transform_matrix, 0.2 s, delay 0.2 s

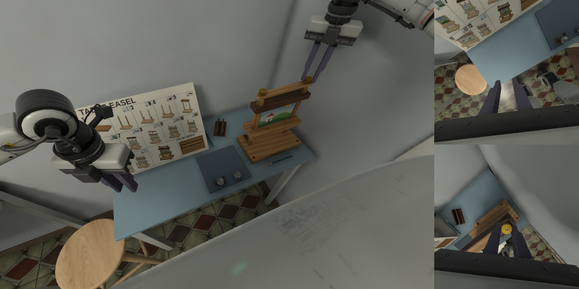R 510 -539 1036, 0 0 -100, -73 -68 0, 25. L 401 129 927, 0 0 -100, -38 -92 0, 30. Base. Head -23 53. Camera 139 -29 1352, 56 -24 -80, -39 -92 0
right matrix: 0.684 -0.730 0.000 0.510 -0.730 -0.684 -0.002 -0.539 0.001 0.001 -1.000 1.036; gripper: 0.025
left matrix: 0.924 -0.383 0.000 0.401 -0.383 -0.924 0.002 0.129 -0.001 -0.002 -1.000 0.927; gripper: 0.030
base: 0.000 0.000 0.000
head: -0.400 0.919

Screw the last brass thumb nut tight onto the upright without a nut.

right matrix: 0.684 -0.730 0.000 0.509 -0.730 -0.684 -0.002 -0.537 0.001 0.001 -1.000 1.036; gripper: 0.040
left matrix: 0.924 -0.383 0.000 0.401 -0.383 -0.924 0.002 0.129 0.000 -0.002 -1.000 0.927
